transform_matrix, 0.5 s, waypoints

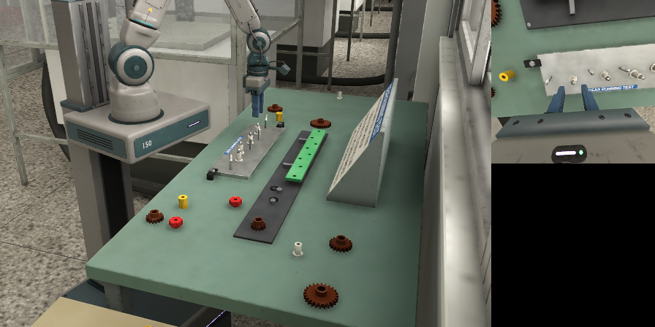R 310 282 90, 0 0 -100, 30 -95 0, 32. Base. Camera 1183 -957 632, -54 72 -43, 80 60 0
matrix: 0.954 0.301 0.002 0.310 0.301 -0.954 -0.005 0.282 0.000 0.005 -1.000 0.090; gripper: 0.032
base: 0.000 0.000 0.000

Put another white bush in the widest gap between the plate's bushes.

matrix: 0.954 0.301 0.001 0.310 0.301 -0.954 -0.006 0.282 -0.001 0.006 -1.000 0.114
